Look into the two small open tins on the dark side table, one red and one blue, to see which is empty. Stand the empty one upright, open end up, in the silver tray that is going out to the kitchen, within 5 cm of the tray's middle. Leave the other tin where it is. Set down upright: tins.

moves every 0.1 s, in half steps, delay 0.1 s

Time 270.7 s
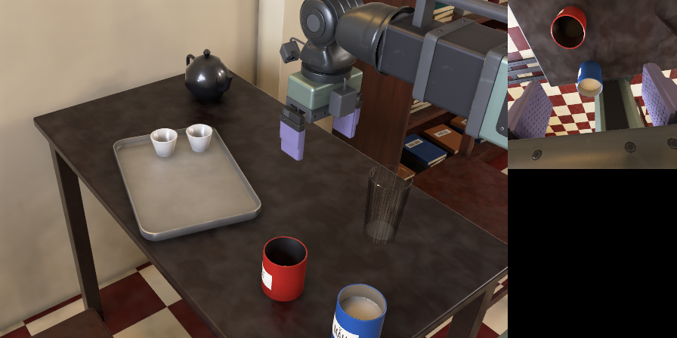C535 R528610431500600500580499560094e544561412

hold
R495500497505502503500
R488500495511506507500
R481498491517512514500
R476494488524516516500
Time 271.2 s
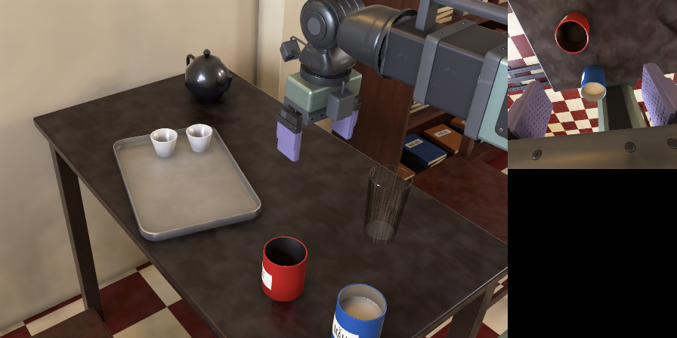C535 R525610430495600508583500556094e545561408

R473492485524516516500
R470492484520516513500
R473492485517516509500
R476494484512516507500
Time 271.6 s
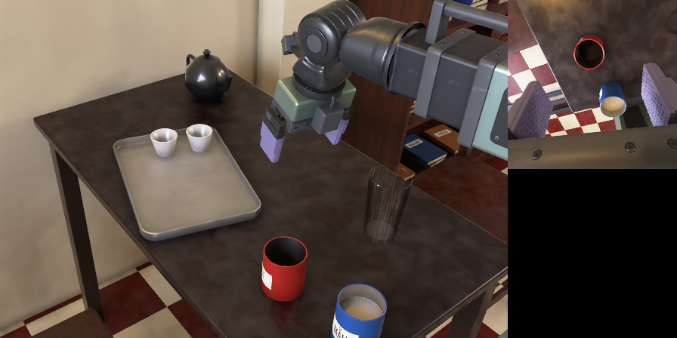C535 R519608427488596525589499545094e543561398

R481496487506512505500
R488498493502508501500
R493500498
R498500499
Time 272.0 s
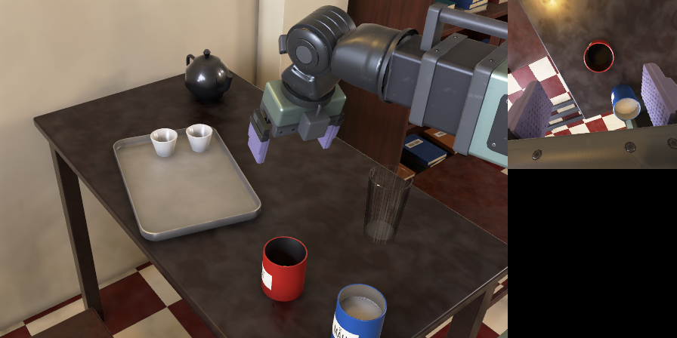C535 R516608425488595529592499539094e541561395

hold
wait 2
R500506500e502506499
R500518500e502518499
R500530500e502530499
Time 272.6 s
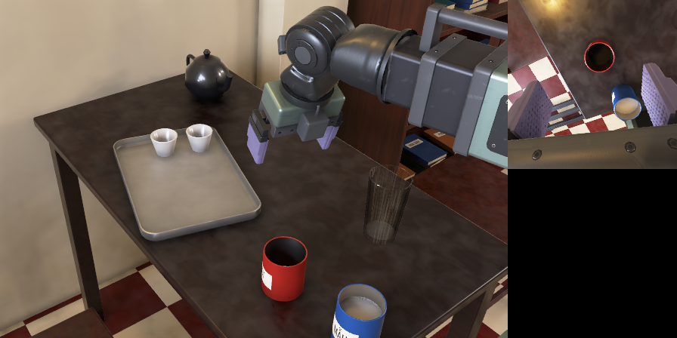C535 R516609425488595529592500539094e541563395

R500542500e500538500
R500550500e499542502
R500556500e499544504
R500554500e499542502
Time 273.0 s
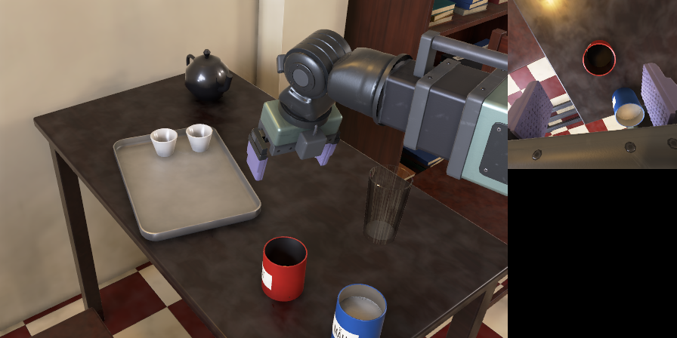C535 R516619425488595528592500539094e541572395

R500556500e501542502
R500554500e500542500
R500556500e500542500
R500554500e500542500
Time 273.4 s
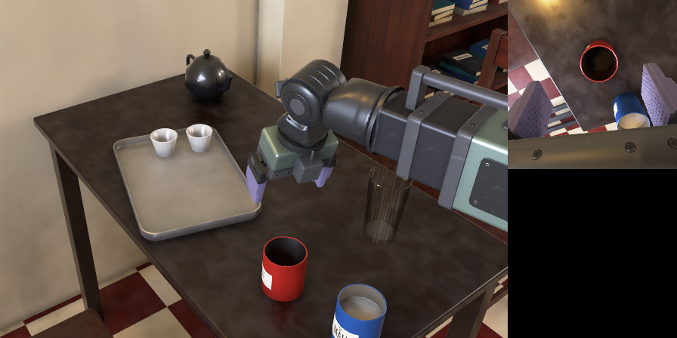C535 R516628425489595528592500539094e541582396

R500552500e502542499
R500554500e502542499
R500554500e500542500
R500554500e500542500
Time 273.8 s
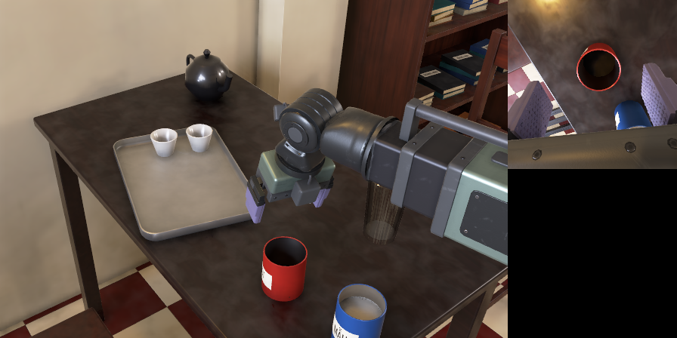C535 R516638425489595528592500539094e541592395

R500554500e500542500
R500554500e500542500
R500550500e502542499
R500540500e503542495
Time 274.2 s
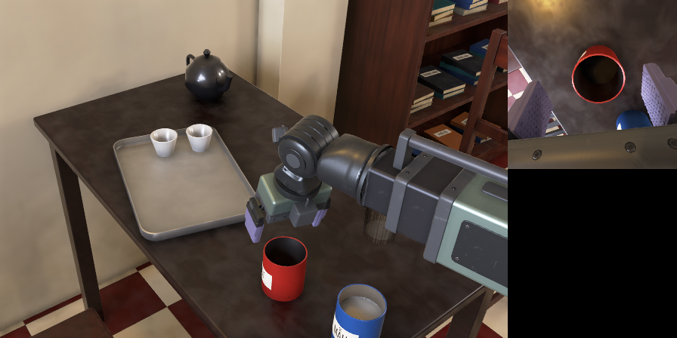C535 R516648425488595528592500539094e541602395

R500526500e503528497
hold
hold
hold
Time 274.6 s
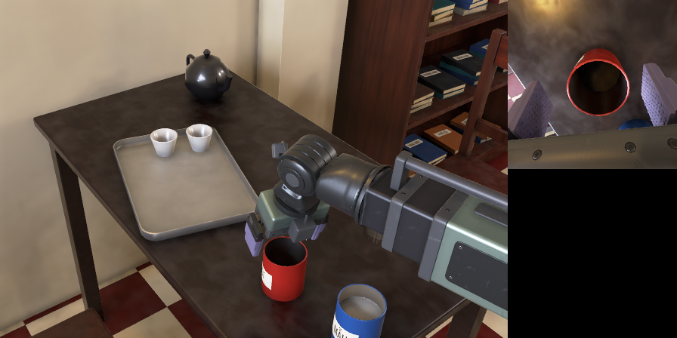C535 R516652425488595529592500539094e541606395

hold
R500502500
R500510500e502512499
R500526500e502526499
R500542500e500538500
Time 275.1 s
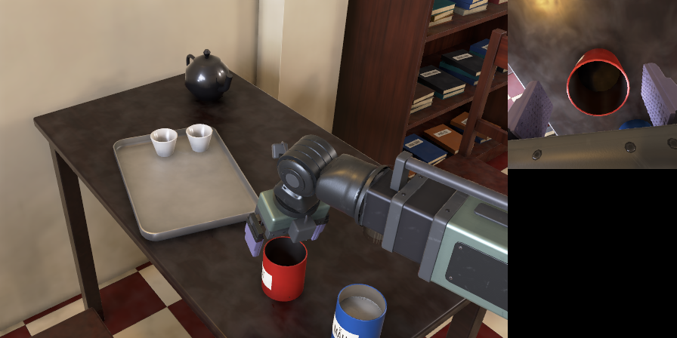C535 R516654425488595529592500539094e541609395

R500550500e501544502
R500548500e500544500
R500540500e501540498
R500524500e501526498
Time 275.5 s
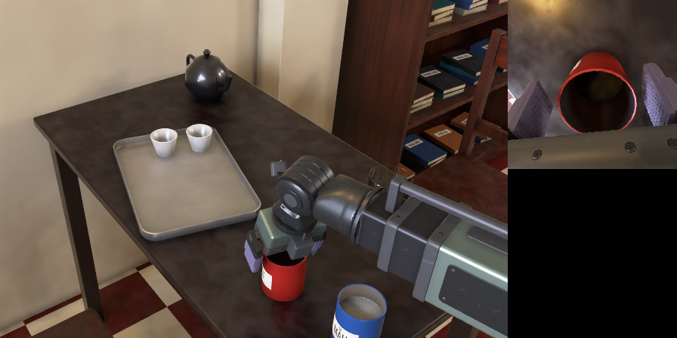C535 R516664425488595529592500539094e541618395

hold
hold
hold
hold
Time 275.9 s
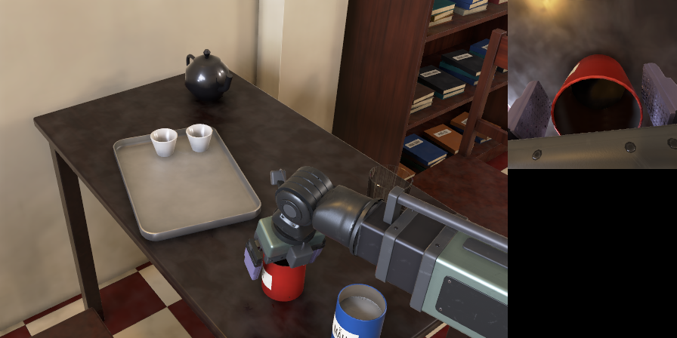C535 R516666425488595529592500539094e541619395

R505500496
R508500493501500502466
hold
hold
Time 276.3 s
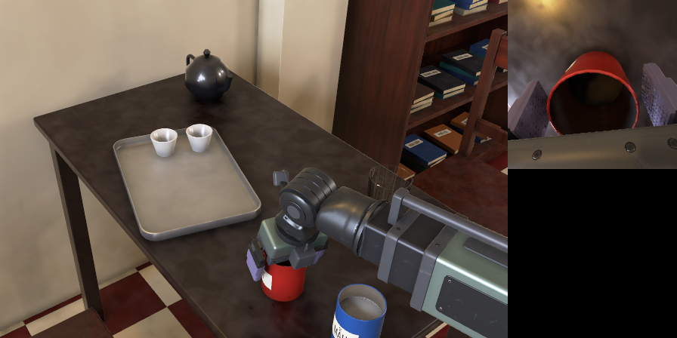C535 R517665424487595529592500539094e543619394

hold
hold
hold
hold
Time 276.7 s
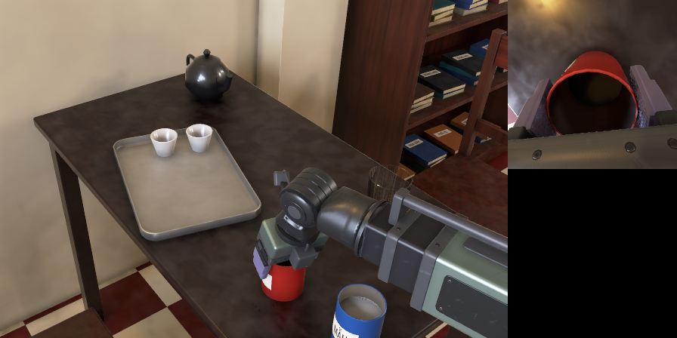C535 R517665424487595529592500539072e542619394

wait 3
R500496500
R500482500e500482500
R500466500e500466500
R500454500e500458500
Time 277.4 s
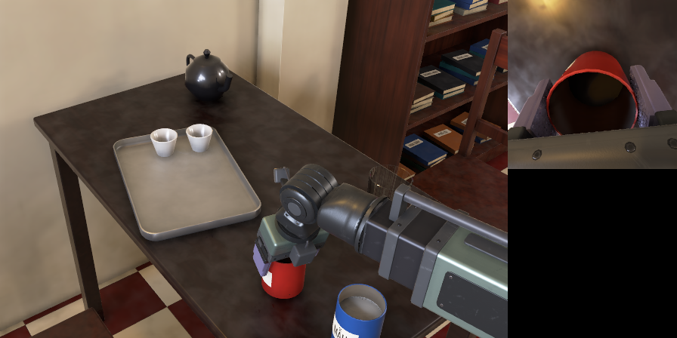C535 R517662424487595529592500539072e542615394

R500454500e500456500
R502460499e500460500
R502476499e501476502
hold
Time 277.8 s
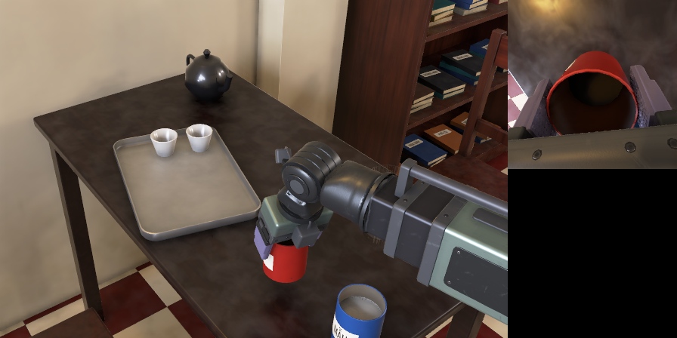C535 R517653424487595529592500539072e543607394

hold
hold
hold
R487500519
